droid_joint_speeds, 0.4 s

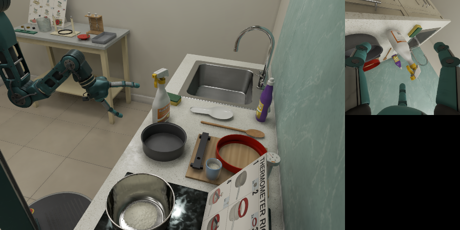R joints 40 -3 135 0 -106 -54, 422 -188 1099, 85 -3 -52, 49 40 77, 148, tips 0 -84 153, 73 42 153, -73 42 153. Torso joints 835. Base. Camera 31 -1008 1641, 51 64 -58, 80 -60 4

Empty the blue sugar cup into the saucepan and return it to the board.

[-0.02, 0.02, -0.04, -0.02, 0.01, 0.02, 0.00, 0.000, 0.000, 0.000, 0.000, 0.000, 0.000, 0.000, 0.000, 0.000, 0.000, 0.064, -0.002, -0.164]
